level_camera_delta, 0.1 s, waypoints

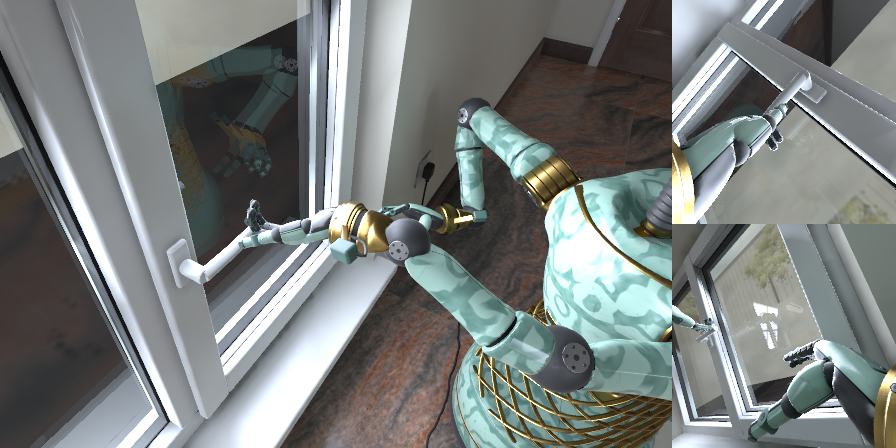R 147 611 644, -63 19 -76, -76 -39 53, 81, tips 13 -10 103, 18 89 104, 3 90 105. L -87 359 452, -76 -49 41, 46 -87 -19, 0, tips 54 -80 67, 19 -67 88, 4 -70 93. Camera 1065, 3 67 74, 100 -4 0

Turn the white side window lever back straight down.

R499501500500500500500 L498501502500499501500t501500500i500500500m500499500
